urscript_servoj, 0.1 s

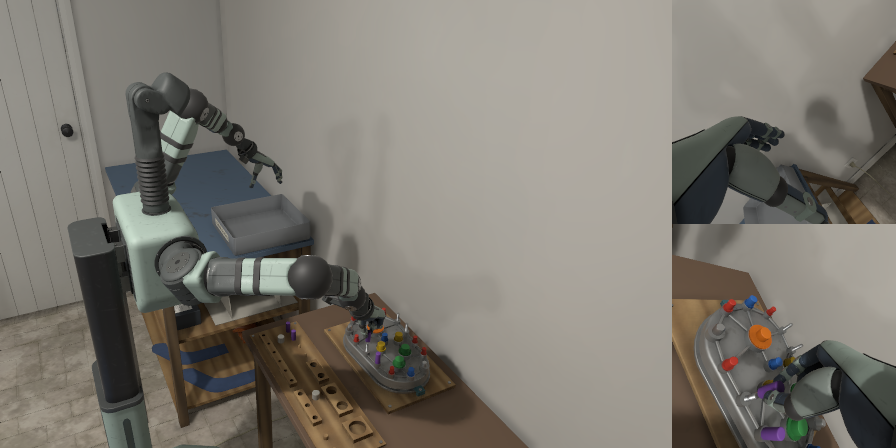R joints 118 50 35 107 23 11 -60, 528 -250 122, -1 0 -100, 94 34 -1, 2, tips 13 29 104, 13 51 105, 5 37 55, -9 35 49. L joints 158 -11 -47 120 -45 -10 -11, 462 332 347, 0 0 -100, -100 0 0, 81, tips 13 10 103, 18 -89 104, 3 -89 105, -11 -90 102. Torso joints 826. Base. Camera -140 -1277 1108, 42 78 -47, 89 -46 3
servoj([2.0608, 0.8706, 0.6114, 1.8672, 0.3956, 0.1921, -1.0405]) # right
rq_move(249) # right
set_thumb([0.013, 0.029, 0.104]) # right
set_index([0.013, 0.051, 0.105]) # right
set_middle([0.005, 0.037, 0.055]) # right
set_ring([-0.009, 0.035, 0.049]) # right
servoj([2.7547, -0.1899, -0.8229, 2.0901, -0.7860, -0.1823, -0.1976]) # left
rq_move(0) # left
set_thumb([0.013, 0.010, 0.103]) # left
set_index([0.018, -0.089, 0.104]) # left
set_middle([0.003, -0.089, 0.105]) # left
set_ring([-0.011, -0.090, 0.102]) # left
set_torso([0.826])
set_base([0.000, 0.000, 0.0000])

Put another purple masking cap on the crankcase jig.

servoj([2.0592, 0.8760, 0.6096, 1.8728, 0.3896, 0.1998, -1.0446]) # right
rq_move(255) # right
set_thumb([0.013, 0.035, 0.103]) # right
set_index([0.014, 0.045, 0.103]) # right
set_base([0.000, 0.000, 0.0001])
